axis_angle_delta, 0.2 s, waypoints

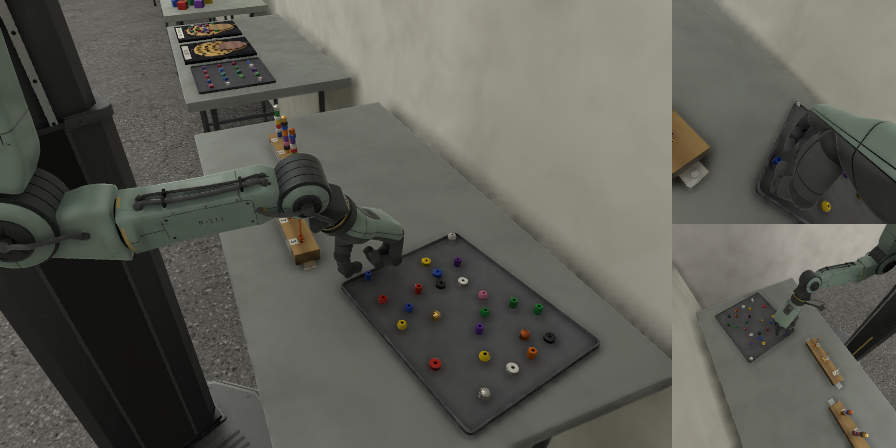R 230 372 34, 0 0 -100, 21 98 0, 8, tips 22 37 129, 24 76 130, 8 52 90, -14 48 80. Base. Camera 635 -65 594, -59 53 -61, 69 73 -3

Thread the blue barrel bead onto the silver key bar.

position: 0.1 0.5 -1.3; rotation: 0.75 0.32 -0.58 0.1; gripper: 0.8; thumb: 0.0 0.1 -0.1; index: 0.0 -0.1 0.0; middle: 0.0 0.0 0.0; ring: 0.0 0.0 0.0
base: 0.0 0.0 0.0
